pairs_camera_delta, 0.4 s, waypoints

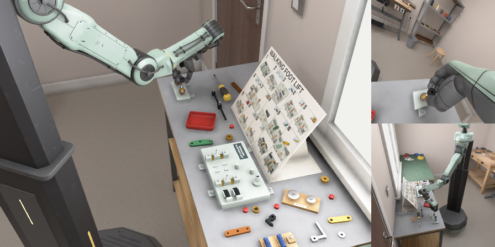R -12 -189 1556, 3 75 66, -88 -29 37, 16, tips 19 38 148, 31 72 150, 8 72 149, -14 52 67. Base. Camera 965, -5 -76 -65

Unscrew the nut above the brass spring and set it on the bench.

position x=+7 y=+7 z=-6 rotation rx=+1.4 ry=+23.9 rz=+20.3 grip=-14 thumb thumb_x=+1 thumb_y=+13 thumb_z=-4 index index_x=-1 index_y=-6 index_z=-2 middle middle_x=+0 middle_y=-5 middle_z=-2 ring ring_x=+0 ring_y=-1 ring_z=+1 | base forward=+0 left=+0 turn_left=+0.0
